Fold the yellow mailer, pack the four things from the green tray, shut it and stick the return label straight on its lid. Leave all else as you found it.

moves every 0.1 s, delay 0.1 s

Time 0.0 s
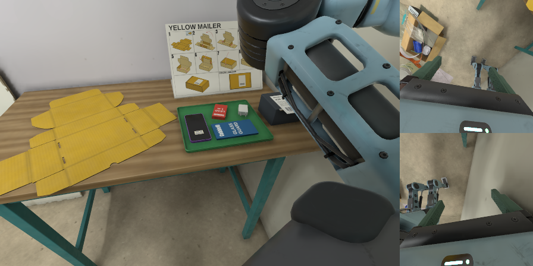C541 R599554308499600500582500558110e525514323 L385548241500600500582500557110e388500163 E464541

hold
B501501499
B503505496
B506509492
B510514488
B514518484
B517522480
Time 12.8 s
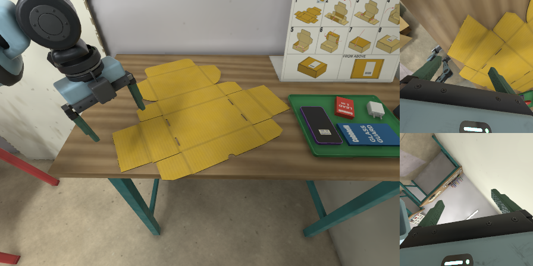C550 R626503219521517404586450510110e619572268 L454579324514599500570490571110e384533281 E500550

R483478535473504492500e520515466
R482482540472504492500e520511465
R481488543472504492500e519508465
R480494547471504492500e519504464
R479501550470505491500e518500464
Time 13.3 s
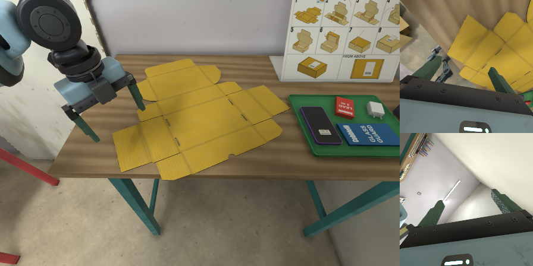C550 R617494240513464408580448532110e629577249 L454580324514599500570490571110e384533281 E500550

R478509554469505490500e517497465
R476517560466506490500e516493467
R471526571460508489500e514491470
R465534582455509487500e509494478
R462537585456510487500e502500491
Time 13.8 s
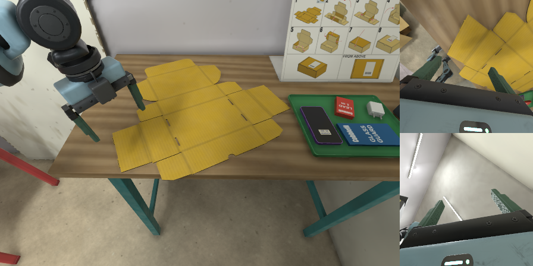C550 R603503274493413451576463554110e637575233 L454579324514599500570490571110e384533281 E500550

R461534580462510487500e497506502 L500500500
R461530573468509488500e493509510
R460527568472508488500
R459526564475506488500
R456526561477505487500
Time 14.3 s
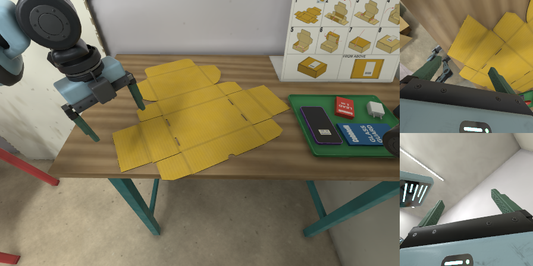C550 R584519311471405509579481558110e634578236 L454579324514599500570490571110e384533281 E500550

R453527557477504486500
R451529553478503485500
R449532549479502484500e486502525
R448534545480502483500e486500526
R447535540481501482500e484500526
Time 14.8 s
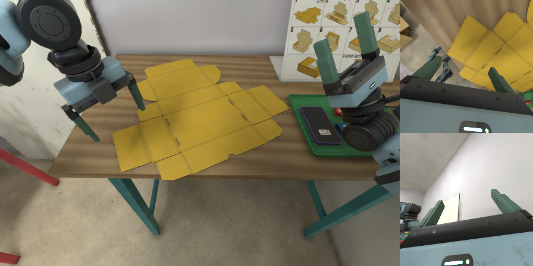C550 R556538343448430550579484560110e625583251 L454579324514599500570490571110e384533281 E500550

R447537537481500482500e482500527
R449536533481499483500
R451536529480499484500
R454532527478498486500
R457529525475497491500
